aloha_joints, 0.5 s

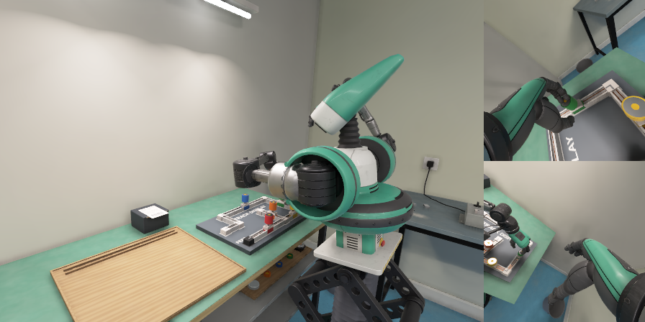R joints 130 88 -62 111 -81 112 -156, 326 -398 1267, 0 0 -100, 100 0 0, 96, tips 15 -12 123, 21 106 124, 4 106 125, -13 107 122, -28 104 102. L joints 90 -7 -87 65 95 -53 -22, 445 -256 928, 1 -4 -100, -1 100 -4, 35, tips 15 -21 124, 24 -71 125, 6 -71 124, -10 -40 66, -22 -39 60. Torso joints 239. Base. Camera -231 833 1351, 64 -74 -21, -75 -66 3
[1.567, -0.121, -1.520, 1.138, 1.658, -0.932, -0.386, 0.37, 0.015, -0.021, 0.124, 0.024, -0.071, 0.125, 0.006, -0.071, 0.124, -0.010, -0.040, 0.066, -0.022, -0.039, 0.060, 2.261, 1.544, -1.082, 1.934, -1.416, 1.947, -2.721, 1.00, 0.015, -0.012, 0.123, 0.021, 0.106, 0.124, 0.004, 0.106, 0.125, -0.013, 0.107, 0.122, -0.028, 0.104, 0.102, 0.239, 0.000, 0.000, 0.000]

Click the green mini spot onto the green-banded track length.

[1.577, -0.125, -1.527, 1.136, 1.651, -0.958, -0.377, 0.44, 0.015, -0.021, 0.124, 0.024, -0.079, 0.126, 0.006, -0.078, 0.126, -0.010, -0.040, 0.066, -0.021, -0.039, 0.060, 2.261, 1.542, -1.083, 1.927, -1.419, 1.947, -2.726, 1.00, 0.015, -0.012, 0.123, 0.021, 0.106, 0.124, 0.004, 0.106, 0.125, -0.013, 0.107, 0.122, -0.028, 0.104, 0.102, 0.239, 0.000, 0.000, 0.000]
